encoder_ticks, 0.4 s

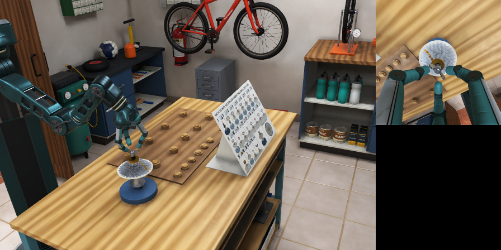R joints -33 52 83 12 -97 167, 542 330 222, 0 0 -100, -61 -79 0, 37, tips 0 -30 152, 23 13 153, -21 12 152. Torso joints 679. Base. Camera 1623 -66 849, -77 46 -45, 54 84 -7
1670,2641,2993,2188,948,3945,37,0,-30,152,23,13,153,-21,12,152,679,0,0,2048

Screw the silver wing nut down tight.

1670,2641,2994,2188,947,3946,37,0,-27,152,24,14,153,-22,12,152,679,0,0,2048
